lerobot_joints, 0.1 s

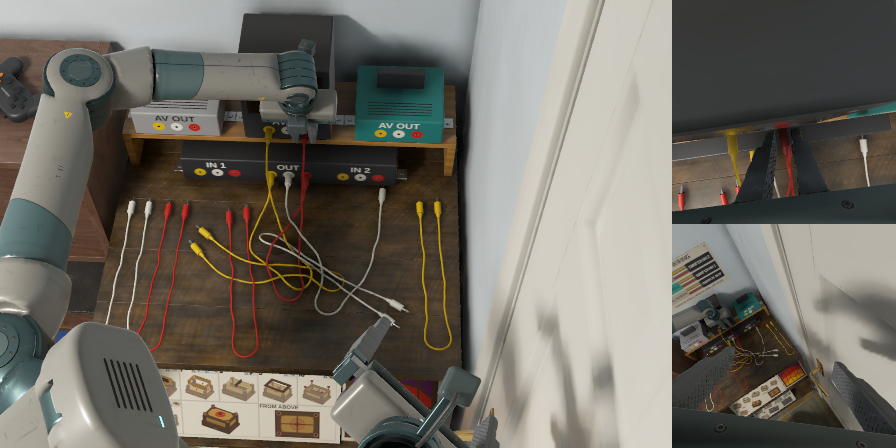R joints 35 137 30 125 -30 64 -126, 304 -222 677, 66 30 -69, 5 -93 -36, 128. L joints 96 42 -111 80 -101 70 -100, 758 390 136, 25 19 -95, 62 -79 0, 20. Torso joints 790. Base. Camera -41 -419 1527, 41 38 -83, 66 -75 -1
{"right_j1.pos": 34.7, "right_j2.pos": 136.7, "right_j3.pos": 30.3, "right_j4.pos": 125.2, "right_j5.pos": -30.2, "right_j6.pos": 63.6, "right_j7.pos": -126.4, "right_grip.pos": 100, "left_j1.pos": 96.1, "left_j2.pos": 42.1, "left_j3.pos": -110.8, "left_j4.pos": 79.9, "left_j5.pos": -101.3, "left_j6.pos": 69.9, "left_j7.pos": -100.0, "left_grip.pos": 16, "t1.pos": 790.5, "forward.pos": 0.0, "left.pos": 0.0, "turn_left.pos": 0.0}

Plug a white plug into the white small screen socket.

{"right_j1.pos": 34.7, "right_j2.pos": 136.7, "right_j3.pos": 30.3, "right_j4.pos": 125.3, "right_j5.pos": -30.2, "right_j6.pos": 63.6, "right_j7.pos": -126.4, "right_grip.pos": 100, "left_j1.pos": 97.4, "left_j2.pos": 42.6, "left_j3.pos": -110.6, "left_j4.pos": 81.6, "left_j5.pos": -101.0, "left_j6.pos": 71.4, "left_j7.pos": -99.4, "left_grip.pos": 16, "t1.pos": 790.6, "forward.pos": 0.1, "left.pos": 0.1, "turn_left.pos": 0.0}
